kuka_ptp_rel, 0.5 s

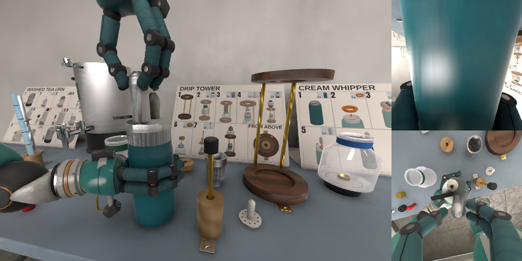R joints 120 22 -64 83 98 -102 -160, 420 105 255, 0 -1 -100, -37 -93 0, 32, tips 0 -25 145, 12 24 147, -12 25 147. L joints 89 68 -114 111 72 46 -96, 457 60 100, 35 -94 -1, 94 35 1, 33, tips 0 27 144, 12 -24 145, -12 -23 145. Torso joints 431. Base. Head 3 14. Camera 196 5 236, 97 5 -25, 5 -100 0

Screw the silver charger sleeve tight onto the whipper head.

R: PTP_REL {A1 0.01, A2 0.04, A3 -0.01, A4 0.00, A5 0.04, A6 -0.01, A7 0.91}
R: GRIP(4.7)
R: SET_thumb({thumb_x 0.0, thumb_y 10.3, thumb_z -1.9})
R: SET_index({index_x 0.0, index_y -10.4, index_z -1.8})
R: SET_middle({middle_x 0.0, middle_y -10.2, middle_z -1.8})
L: GRIP(18.3)
